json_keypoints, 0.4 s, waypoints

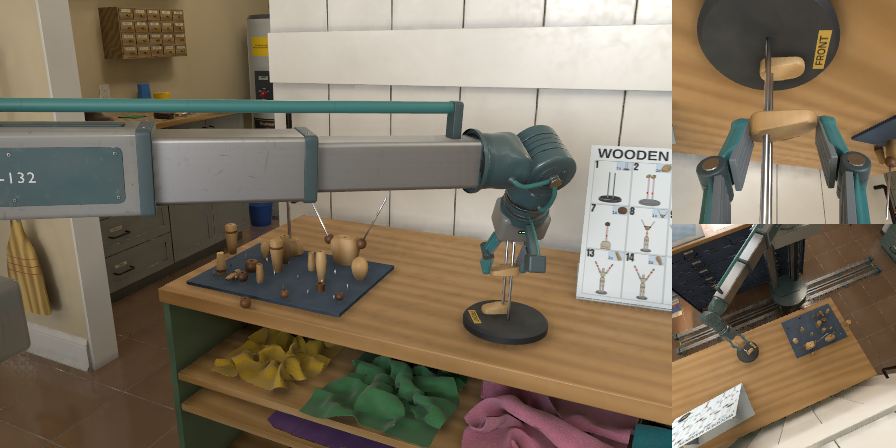R 691 -551 120, 46 26 -85, -49 87 0, 46. Base. Camera -228 -732 474, 84 45 -30, 47 -88 -2
{"arm": {"points": [636.4, -581.4, 222.5, 707.7, -579.4, 120.5, 675.1, -521.6, 120.4]}, "base": [0.0, 0.0, 0.000]}

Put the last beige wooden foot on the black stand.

{"arm": {"points": [636.4, -581.2, 152.5, 705.3, -575.1, 50.4, 677.5, -525.8, 50.3]}}
